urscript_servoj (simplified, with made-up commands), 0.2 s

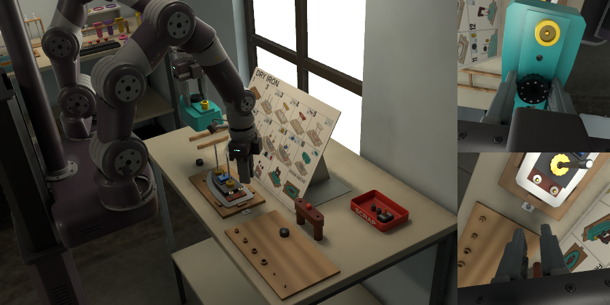R joints -5 13 30 111 1 26 52, 379 -160 938, 0 1 -100, 74 68 1, 20. L joints -19 -2 21 108 -1 53 -71, 363 91 1079, 0 1 -100, -100 0 0, 42. Torso joints 717. Base. Camera -113 -1151 1664, 36 79 -51, 88 -46 -10
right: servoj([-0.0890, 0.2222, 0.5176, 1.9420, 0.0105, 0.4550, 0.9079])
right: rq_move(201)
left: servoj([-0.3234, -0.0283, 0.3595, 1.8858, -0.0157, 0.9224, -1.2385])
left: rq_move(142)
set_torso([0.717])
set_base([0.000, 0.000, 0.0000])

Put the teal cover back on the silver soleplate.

right: servoj([-0.0026, 0.2542, 0.4896, 1.8886, -0.0058, 0.5112, 0.3915])
left: servoj([-0.4404, 0.0237, 0.3361, 1.8144, -0.0055, 0.9650, -1.1285])
left: rq_move(170)
set_base([0.000, 0.000, -0.0001])
